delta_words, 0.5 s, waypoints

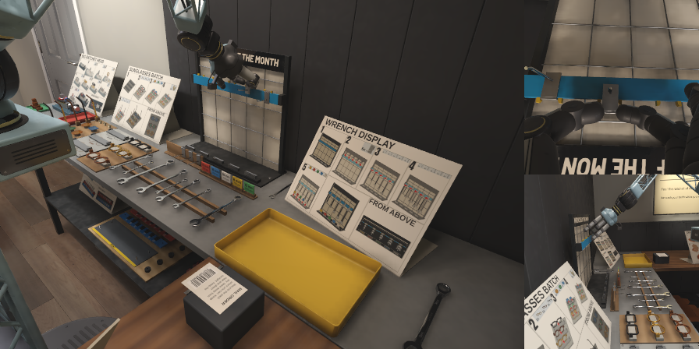R -45 262 1127, 49 64 59, -76 -2 65, 14, tips 0 -22 158, 30 104 172, 0 16 159, -30 104 172. Camera 1437, 1 48 88, 100 -3 0

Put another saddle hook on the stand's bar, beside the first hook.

R right 1 down 13 away 1 tipaway 0 close 14t500504498i500500500m500496498r500500500
